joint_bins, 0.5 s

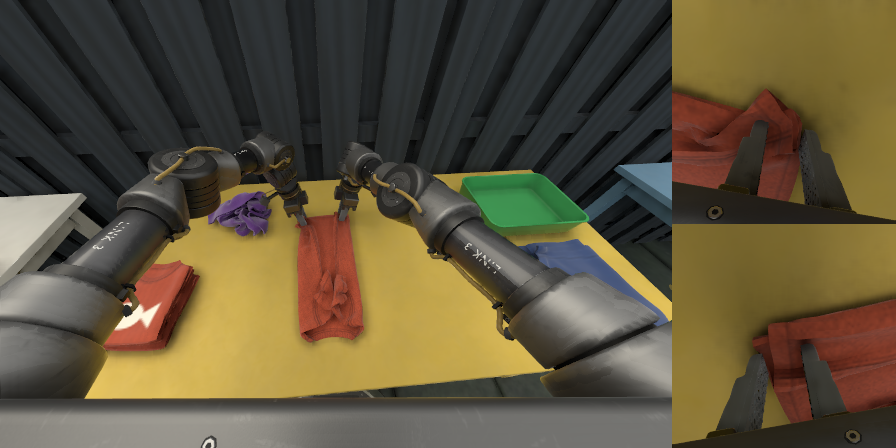R joints 83 -16 -147 19 -41 55 61, 679 -22 824, -3 21 -98, -100 -8 2, 29. L joints 83 5 -105 41 -67 16 44, 661 117 819, 0 -21 -98, 100 8 -2, 27. Torso joints 727. Base. Camera 127 0 1419, 65 0 -76, 0 -100 0

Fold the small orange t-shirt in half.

126 127 125 126 131 129 131 43 127 127 127 126 129 129 127 0 128 128 128 128
